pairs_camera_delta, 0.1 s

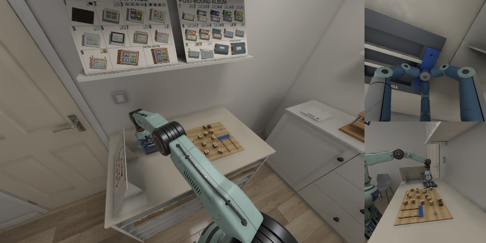R -264 159 872, -1 76 65, -98 12 -15, 24, tips 0 -20 133, 17 10 133, -17 10 132. Base. Camera 722, 0 -76 -65

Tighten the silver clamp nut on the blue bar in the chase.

position x=+0 y=+0 z=-1 rotation rx=+0.0 ry=-20.7 rz=-18.0 grip=+1 thumb thumb_x=+0 thumb_y=-1 thumb_z=+0 index index_x=+0 index_y=+0 index_z=+0 middle middle_x=+1 middle_y=-1 middle_z=+0 | base forward=+0 left=+0 turn_left=+0.0
